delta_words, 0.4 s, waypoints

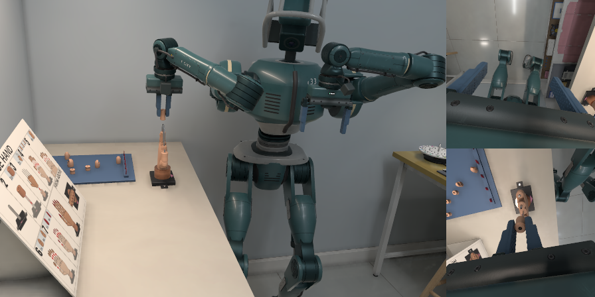R -173 338 1226, -4 99 12, 96 1 27, 17. L 310 306 1061, 0 100 0, -100 0 -6, 110. Base. Camera 586, 3 34 94, 100 -7 0

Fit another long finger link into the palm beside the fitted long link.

R right 4 down 1 near 3 tipaway 0 close 8 L left 1 B500500500
